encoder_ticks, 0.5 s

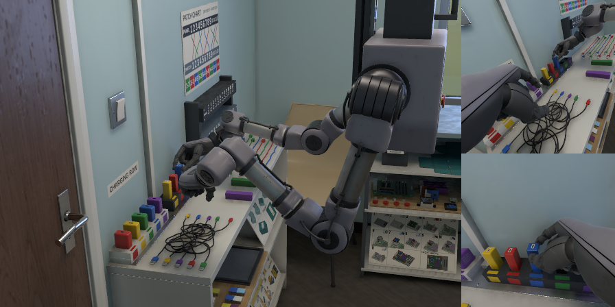R joints 37 7 63 50 -55 2, 709 -186 93, 13 71 -69, 99 -5 13, 0, tips 22 45 123, 23 77 128, 5 34 76, -11 32 67, -26 33 61. L joints 10 -4 122 33 -88 -12, 499 124 154, 7 -40 -91, -86 44 -26, 15, tips 21 -35 124, 25 -95 126, 5 -35 76, -11 -33 67, -26 -32 61. Torso joints 457. Base. Camera -91 1417 785, 34 -88 -34, -93 -36 -3
2464,2127,2767,2620,1425,2067,0,22,45,123,23,77,128,5,34,76,-11,32,67,-26,33,61,2159,2005,3434,2420,1045,1915,15,21,-35,124,25,-95,126,5,-35,76,-11,-33,67,-26,-32,61,457,0,0,2048

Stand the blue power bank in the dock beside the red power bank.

2466,2126,2736,2635,1444,2039,0,26,71,108,21,55,124,5,34,77,-10,32,68,-26,33,61,2159,2005,3434,2420,1045,1915,15,21,-34,125,25,-95,126,5,-35,76,-10,-33,68,-26,-32,62,457,0,0,2048
